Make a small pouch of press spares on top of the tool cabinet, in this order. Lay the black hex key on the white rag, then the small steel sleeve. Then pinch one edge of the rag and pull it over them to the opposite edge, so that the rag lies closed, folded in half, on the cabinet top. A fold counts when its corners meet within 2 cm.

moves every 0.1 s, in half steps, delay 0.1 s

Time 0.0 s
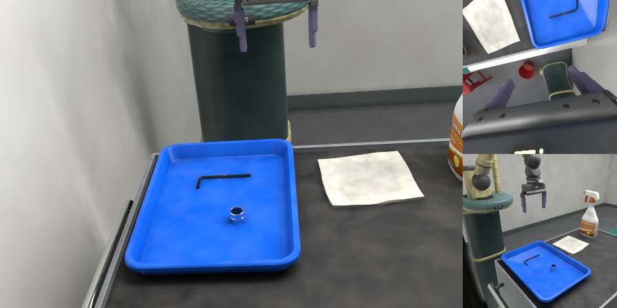C530 R513577479500600499400500506110e506466536

hold
R492508495500490500500
R483520487500476500500
R477528481500466500500
R473530479500462500493
R473530479500462500500
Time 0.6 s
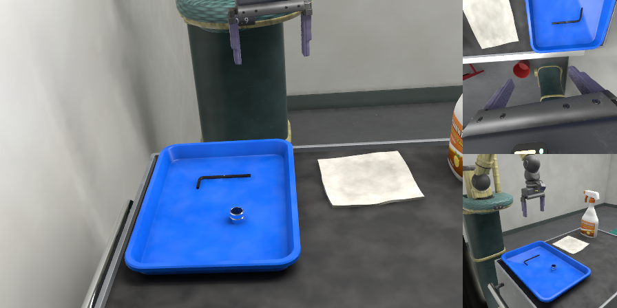C530 R509583475500600500401500483103e502469531

R474530481500462500490
R474530481500462500500
R473530479500464500490
R473530479500464500500
R474532481499462498491
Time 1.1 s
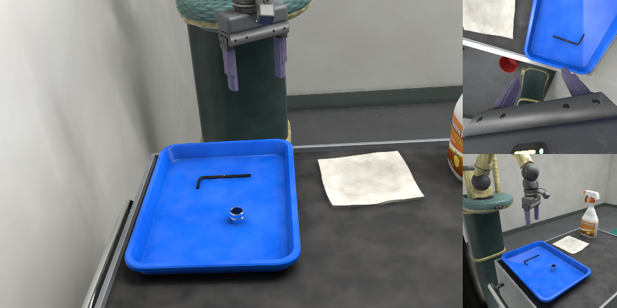C530 R502590470500600500412500453083e497474524

R473532479499462498500
R473530479500462500490
R474530481500462500500
R474530481500462500491
R473530479500464500500
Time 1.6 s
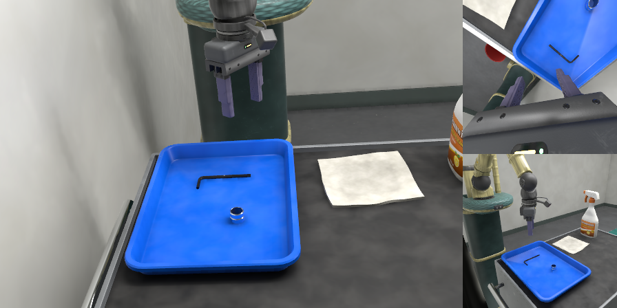C530 R495599464500600500435500424056e489481516

R473530479500464500490
R476532480500462500500
R474532481500462500493
R474530481497462499500
R474530481497462499500
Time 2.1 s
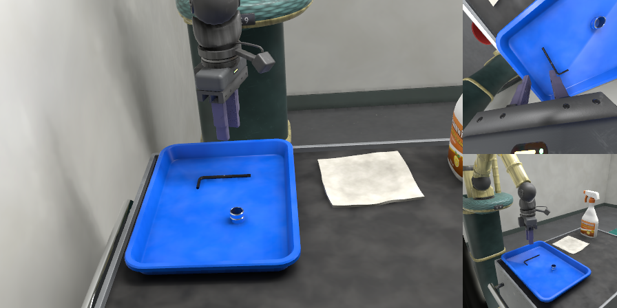C530 R488608458500600501466501406038e481490510

R474530481500464500500
R474528481500466500500
R482520485500476500500
R492508495500490500500
hold
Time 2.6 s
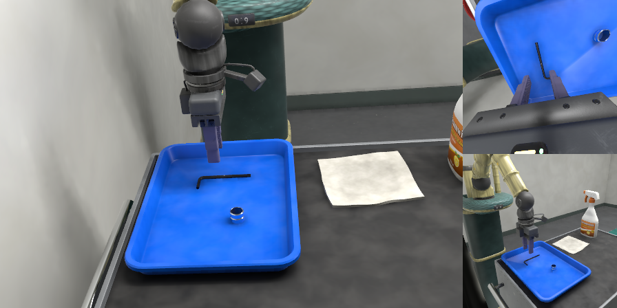C530 R482615454500600500494500400038e473498505

hold
R502502499500500500490
R504520495
R507538493500500500496
R506546494
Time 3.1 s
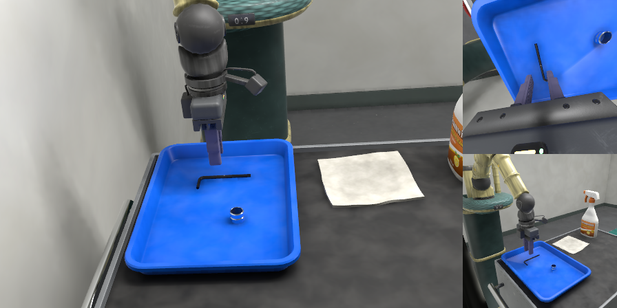C530 R482618453500600500494500400025e473499504

R504542495
R502532499
R501522502
R500510500
R500506500
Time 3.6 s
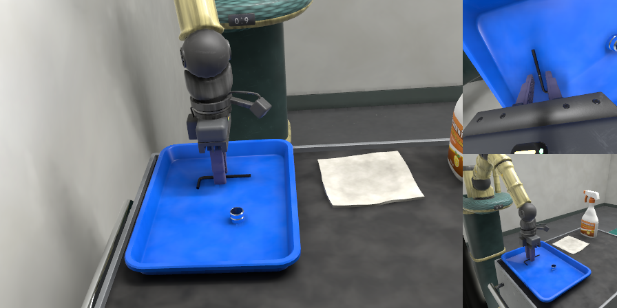C530 R483626452500600500494500400025e474507501

hold
hold
R500502500
R500498500500500500476
R500496500
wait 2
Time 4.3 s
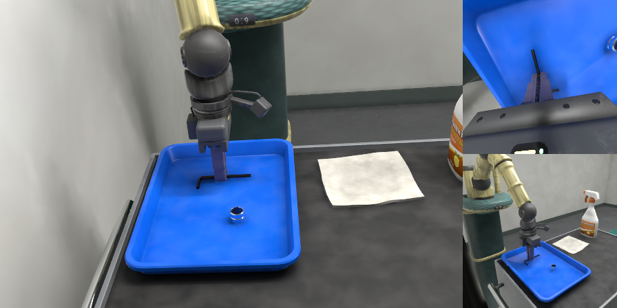C530 R483626452500600500494500400005e474506501

hold
hold
R501476502
R508452502
R536440501500498500500
R568444503500496500500
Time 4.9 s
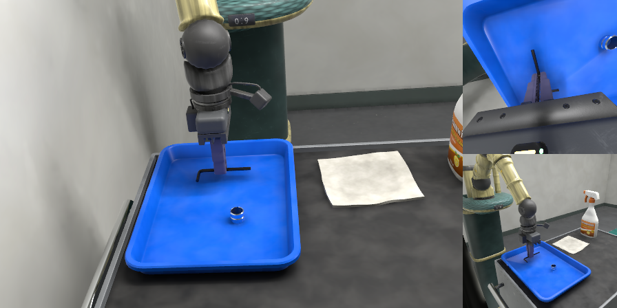C530 R484621452500600500494500400005e475503502

R592466505501494502500
R605488506503494501500
R609498506500494500500
R607500507499494498500
R607500507500494500500
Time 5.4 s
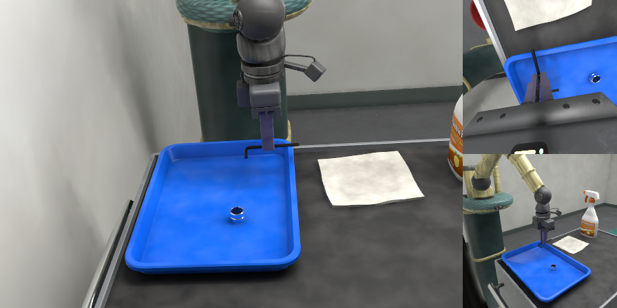C530 R508613453500600500499500400005e490498504

R607500507500496500500
R607502507500496500500
R602510506499494498500
R579532506
R549554503500498500500
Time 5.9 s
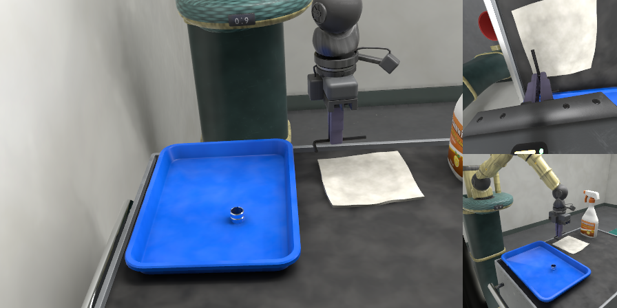C530 R538614455500600500504500400005e508501504

R523554500
R507538500
R498518501
hold
hold
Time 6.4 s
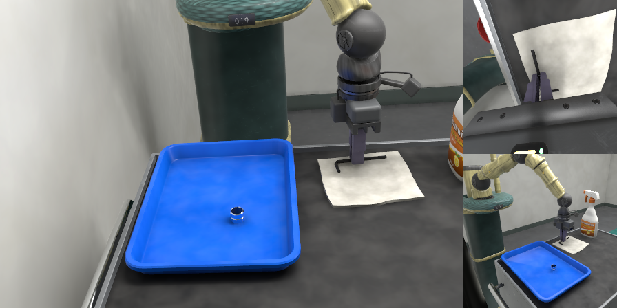C530 R544625456500600500505500400005e514510501

hold
R500498500500500500513
hold
hold
hold
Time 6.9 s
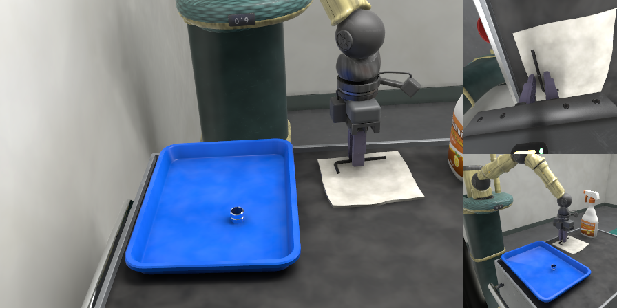C530 R544625456500600500505500400018e514510501

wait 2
R498480501
R493458497
R476444484
R456444470500500500508
R435464458
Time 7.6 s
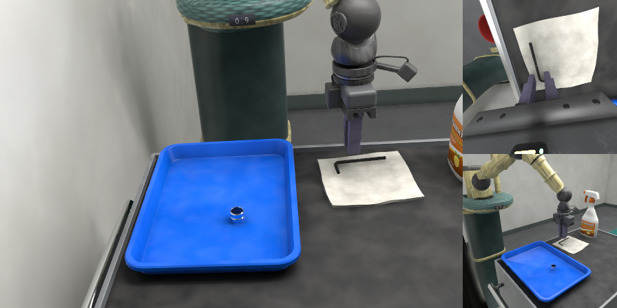C530 R541616454500600500505500400022e511505502

R420488450500500500507
R417500445
R417502445500500500506
R418500447
R417500448500500500507
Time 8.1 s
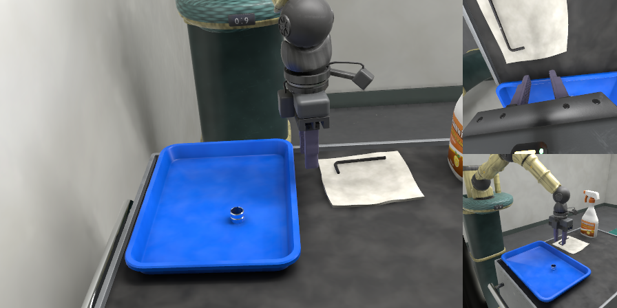C530 R519613439500600500505500400039e497508499

R416502446
R417502445
R421502447
R427504453
R443512464
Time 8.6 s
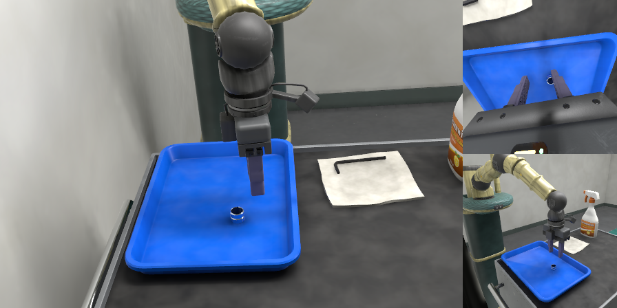C530 R497614425500600500505500400046e485519494

R465516477
R484512489
hold
R498498501
R498498501500502500500
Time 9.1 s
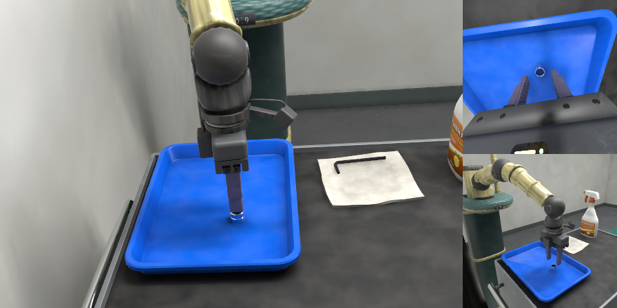C530 R491616420500600500505500400046e482528492

hold
R500502500
R500518500
R500534500500500500496
R500538500
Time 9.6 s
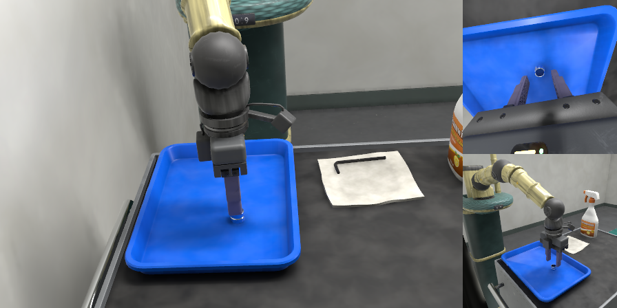C530 R490619420500600500504500400046e482529492

R502532499
R502518499
hold
hold
hold
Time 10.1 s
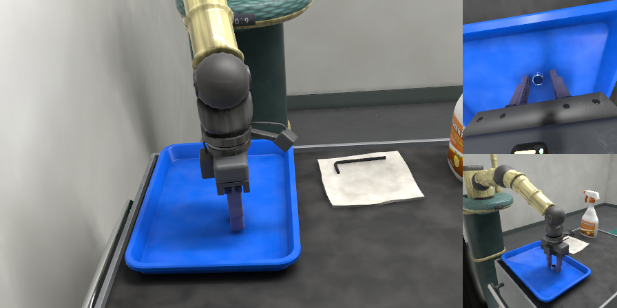C530 R490625420500600500504500400042e483534491

hold
R500498500
R502500496
hold
hold
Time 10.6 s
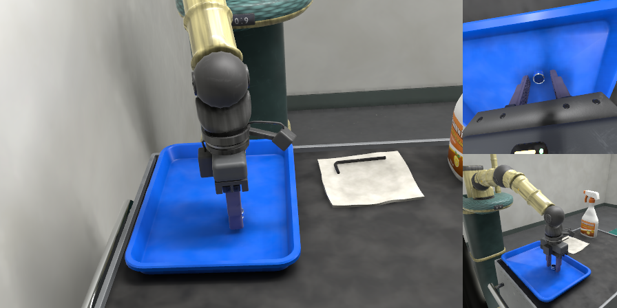C530 R490624420500600500504500400042e482535492

hold
hold
hold
R498500504
R496500505
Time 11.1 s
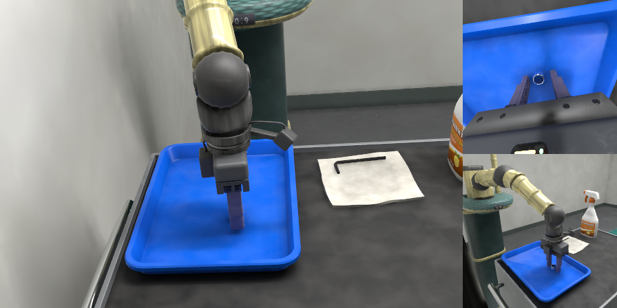C530 R490624420500600500505500400042e483535491

hold
hold
hold
R501496502500500500460
R500498500500500500460
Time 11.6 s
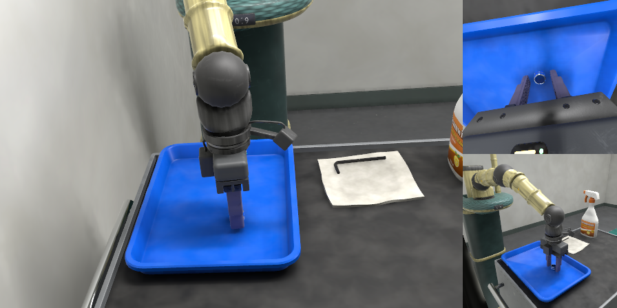C530 R490624421500600500505500400040e482534491

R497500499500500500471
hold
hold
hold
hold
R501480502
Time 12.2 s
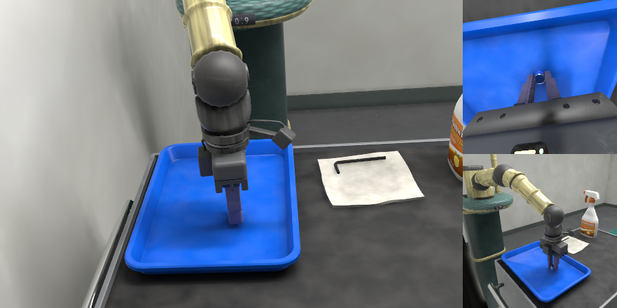C530 R490624420500600500505500400021e482534491

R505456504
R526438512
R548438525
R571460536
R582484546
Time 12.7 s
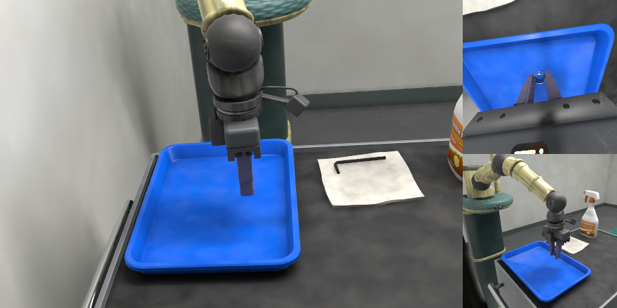C530 R499612425500600500505500400022e486519494

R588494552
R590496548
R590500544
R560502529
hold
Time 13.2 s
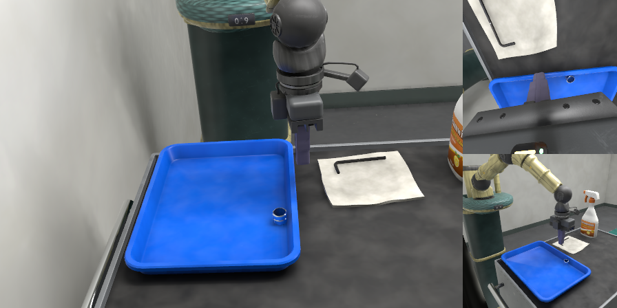C530 R520611437500600500505500400000e496510498

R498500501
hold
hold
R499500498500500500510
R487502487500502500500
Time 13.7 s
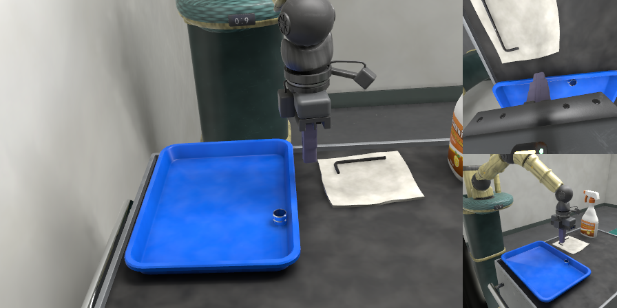C530 R521611437500600500505500400000e497510498

R476506472500504500527
R467510457500508500500
R459512445500510500515
R455514441500510500500
R456514443498508501500
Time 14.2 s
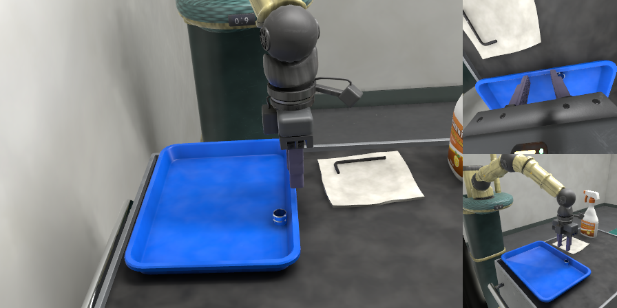C530 R513613426500600501498501400042e495519495

R466510455498506501500
R477504470498506501500
R488502484
R494502494
R497500499
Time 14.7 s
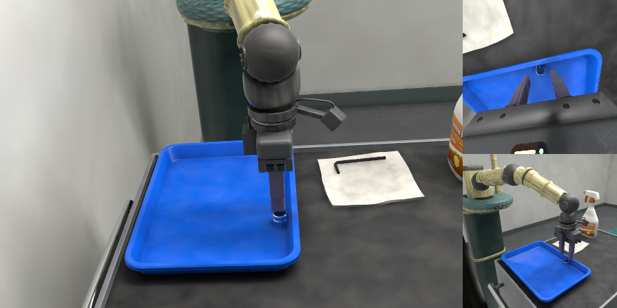C530 R507616417500600500494500400042e494534491

hold
R500502500
R499518498
R498534497
R501540497
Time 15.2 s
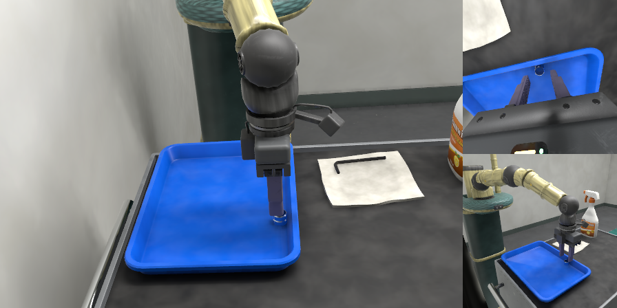C530 R506618417499600500494500400042e494535491

R502536499
R503520501
hold
R498496504499500498500
R498498501
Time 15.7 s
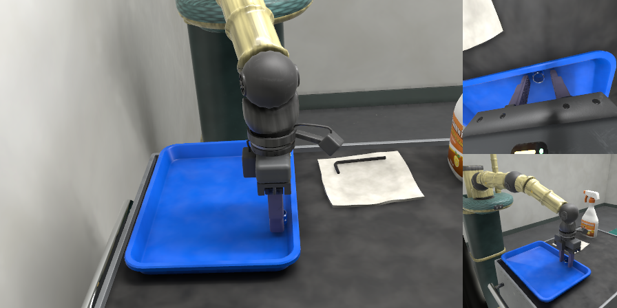C530 R506624417500600500493500400042e494542491

R503500498
hold
R503498501500500500460
R500498500500500500460
R498500501500500500473
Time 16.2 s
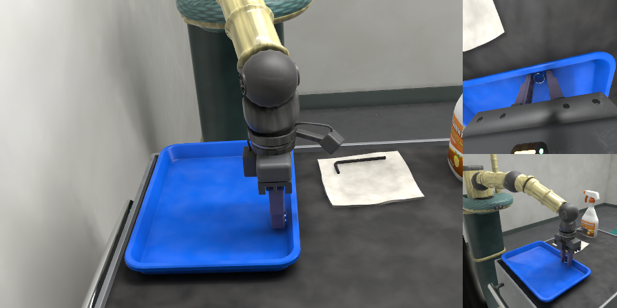C530 R506624417500600500494500400022e494542490

R498500501
hold
hold
hold
R498500501
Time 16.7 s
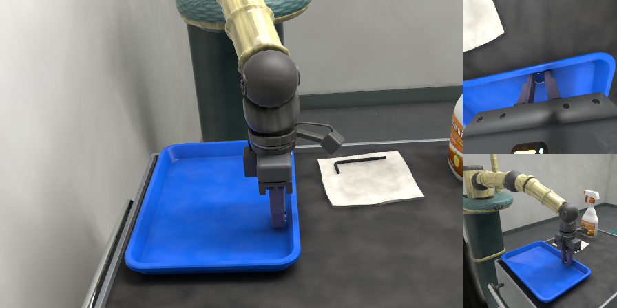C530 R507624417500600500494500400021e494541490

hold
hold
hold
R498480501
R502456503
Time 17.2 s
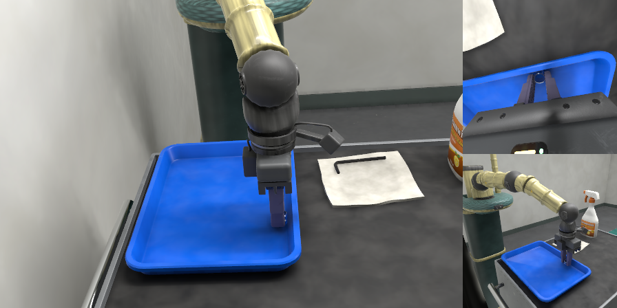C530 R506624417500600500494500400021e494541490

R519438516500498500500
R540438534500496500500
R559458551500494500500
R572484561502494499500
R577496565503494501500
